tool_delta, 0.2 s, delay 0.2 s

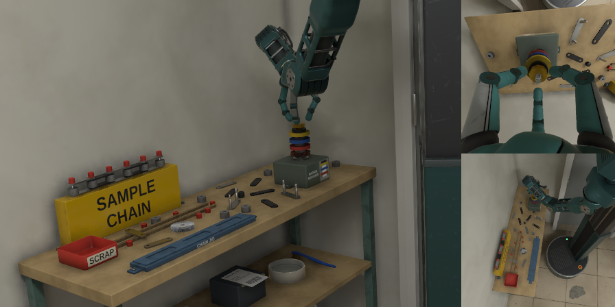R 165 377 1976, 0 100 0, -97 0 -26, 44, tips 0 -30 153, 26 15 153, -26 15 152. Base. Camera 571, -2 23 97, 100 8 0

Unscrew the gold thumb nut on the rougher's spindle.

R500501516500500503490t500506500i495497500m504498500 B500500500
